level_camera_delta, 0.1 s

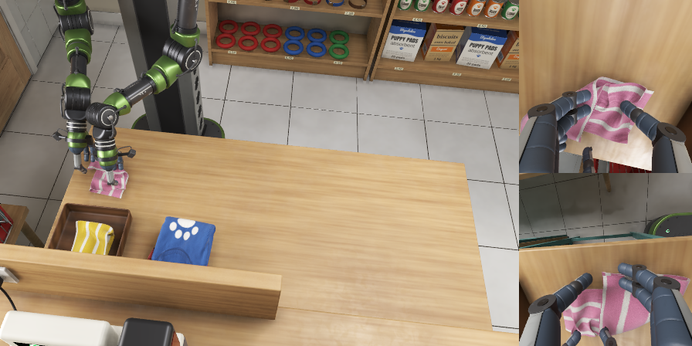R -537 1334 918, -1 99 -13, 10 13 99, 36, tips 0 -27 146, 12 26 147, -12 26 147. L -428 1322 870, 0 100 5, 4 5 -100, 40, tips 0 30 145, 12 -28 147, -12 -28 146. Base. Camera 1356, 3 83 56, 100 -4 0

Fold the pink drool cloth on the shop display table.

R500503501500500500502t500500500i500500500m500505501 L500509499499500500501t500500500i500501500m500500500 B500500500
